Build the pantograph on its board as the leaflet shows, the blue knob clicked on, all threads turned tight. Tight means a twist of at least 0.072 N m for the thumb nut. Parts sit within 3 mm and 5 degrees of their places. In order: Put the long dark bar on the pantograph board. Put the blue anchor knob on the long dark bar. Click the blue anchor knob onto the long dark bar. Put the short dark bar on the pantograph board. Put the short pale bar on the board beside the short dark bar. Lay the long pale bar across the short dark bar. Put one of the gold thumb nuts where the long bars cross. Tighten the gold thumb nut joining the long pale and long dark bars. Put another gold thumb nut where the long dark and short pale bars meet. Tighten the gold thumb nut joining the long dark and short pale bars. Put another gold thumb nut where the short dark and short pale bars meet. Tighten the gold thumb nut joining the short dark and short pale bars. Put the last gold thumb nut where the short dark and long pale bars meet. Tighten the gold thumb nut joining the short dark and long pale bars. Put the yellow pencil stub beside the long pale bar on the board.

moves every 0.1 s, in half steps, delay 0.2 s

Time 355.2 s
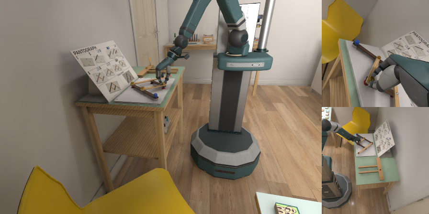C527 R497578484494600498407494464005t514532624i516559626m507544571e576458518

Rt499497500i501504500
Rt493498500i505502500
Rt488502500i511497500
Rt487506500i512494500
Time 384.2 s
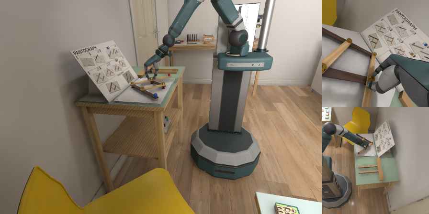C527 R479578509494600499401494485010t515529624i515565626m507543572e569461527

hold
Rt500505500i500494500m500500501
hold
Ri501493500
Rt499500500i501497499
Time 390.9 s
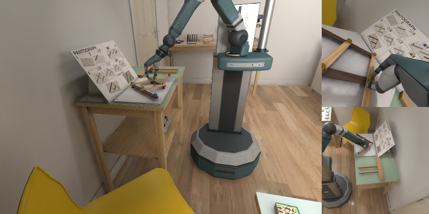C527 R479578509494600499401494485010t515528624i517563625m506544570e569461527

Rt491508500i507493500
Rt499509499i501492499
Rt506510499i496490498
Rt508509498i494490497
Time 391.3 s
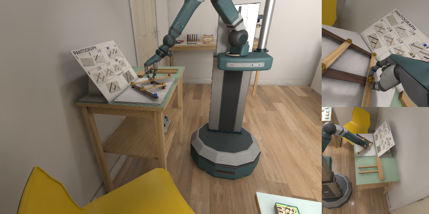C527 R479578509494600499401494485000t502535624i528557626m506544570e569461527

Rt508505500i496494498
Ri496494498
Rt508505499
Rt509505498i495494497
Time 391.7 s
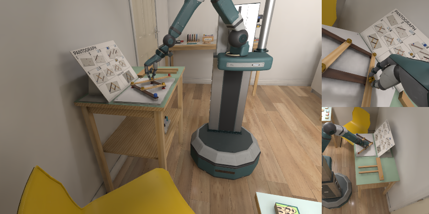C527 R479578509494600499401494485000t505536624i525555626m506544570e569461527

Rt510506498i495494497
Rt511506498i495494497
Ri496492497
Rt509509497
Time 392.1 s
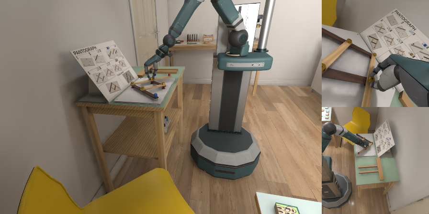C527 R479578509494600499401494485003t509533625i520559626m506544570e569461527

hold
Rt503499500i498501500
Rt503496500i499504500
Rt501496500
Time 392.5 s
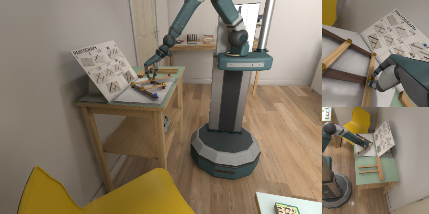C527 R479578509494600499401494485005t515532625i516560626m506544570e569461527

Rt496497499i504503499
Rt490501500i509500500
Rt486505500i512496500
Rt489507500i509494500
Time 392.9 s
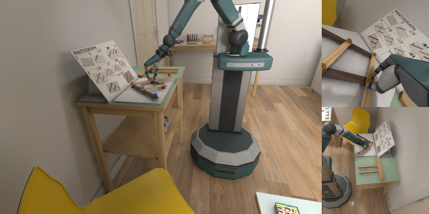C527 R479578509494600499401494485009t510529624i521563626m506544570e569461527

Rt496508499i504493499
Rt504509499i498491498
Rt508509499i495490498
Rt508506500
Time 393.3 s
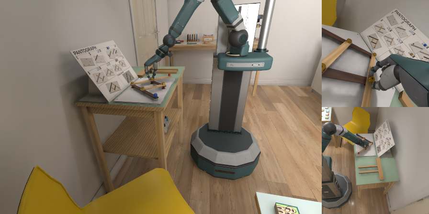C527 R479578509494600499401494485000t504537624i527556625m506544570e569461527

Ri496494498
R501502498t508505499i496494497
Rt509505498i496494497
Ri496494497
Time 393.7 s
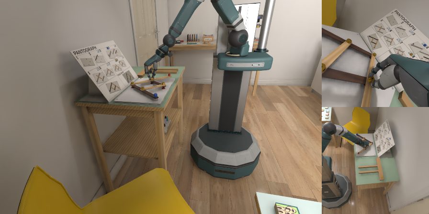C527 R479578509494600499401494485000t505536625i524556626m506544570e569461527

Rt510506498i495494497
Rt510507498i495493497
Rt510508497i496492497
hold
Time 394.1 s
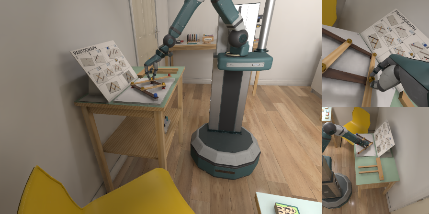C527 R479578509494600499401494485003t510533624i519559626m506544570e569461527

Rt504499500i498500500
Rt503496500i499503500
Rt502495500i499504500
Rt498496500i502503500
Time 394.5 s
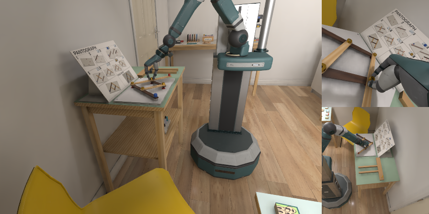C527 R479578509494600499401494485006t516531624i515561626m506544570e569461527

Rt492499500i507501500
Rt487504500i511497500
Rt487506500i511494500
Rt493507500i507493499
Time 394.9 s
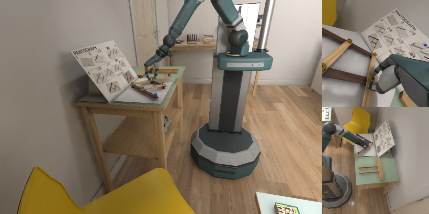C527 R480578509494600499401494485009t510529624i522563626m506544570e569461527

Rt501509500i500492499
Rt507510499i496490498
Rt508509499i495491498
Rt508505499i496494498
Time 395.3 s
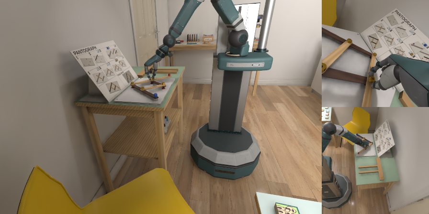C527 R479578509494600499401494485000t504537625i527555626m506544570e569461527

hold
Rt508505498i495495497
Rt509506498
Rt510506498i495494497
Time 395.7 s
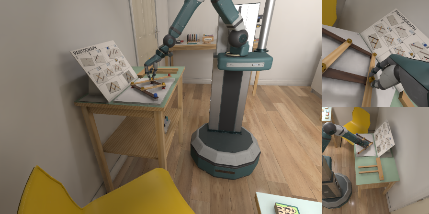C527 R479578509494600499401494485000t506536624i524556626m506544570e569461527

Rt510507498i496493497
Rt510508497i496492497
hold
hold
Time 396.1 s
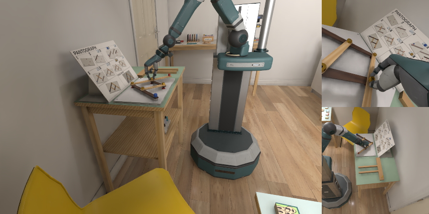C527 R479578509494600499401494485003t512533625i518559626m506544570e568461527

Rt503498500i498502500
Rt501495500i498504500
Rt499495500i500504500
Rt494497500i505502500
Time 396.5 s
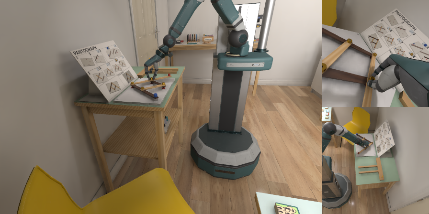C527 R479578509494600499401494485008t517530624i515562626m506544570e568461527

Rt489502500i510499500
Rt486506500i512495500
Rt490507500i508493500
Rt497508500i502492499
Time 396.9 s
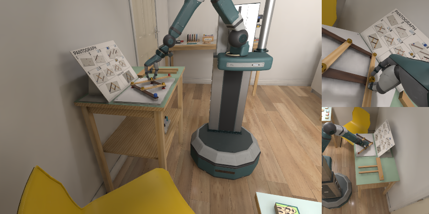C527 R479578509494600499401494485008t507530624i524562626m506544570e569461527

Rt505509499i497491498
Rt508510499i495490497
Rt509506499i496494498
hold
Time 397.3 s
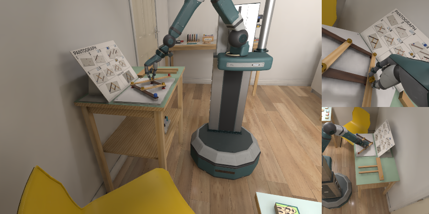C527 R480578509494600499401494485000t504537624i526555625m506544570e569461527

Rt508505499i496495498
Rt508505498i496495497
Rt509506498i495494497
Rt509507497i495493497
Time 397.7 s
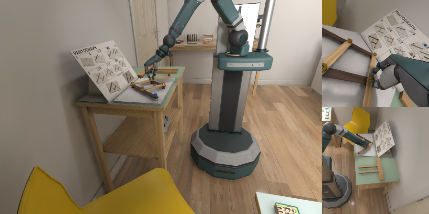C527 R480578509494600499401494485001t509535625i523557626m506544570e569461527

Rt508507497i495493497
Rt507508497
R500500503
Rt501499500i499501500
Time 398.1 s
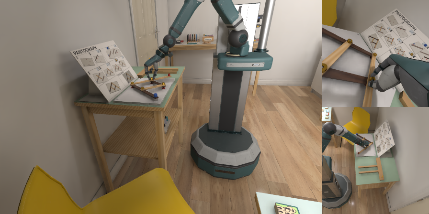C527 R479578509494600499401494485003t515533624i517559626m506544570e568461527

Rt500495500i499504500
Rt499495500i499504500
Rt495496500i502503500
Rt491500500i508500500
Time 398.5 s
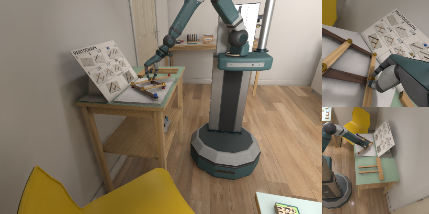C527 R479578509494600499401494485009t517529624i515563626m506544570e568461527

Rt487504500i512496500
Rt488506500i511494500
Rt494507500i505493499
Rt502509499i499492498
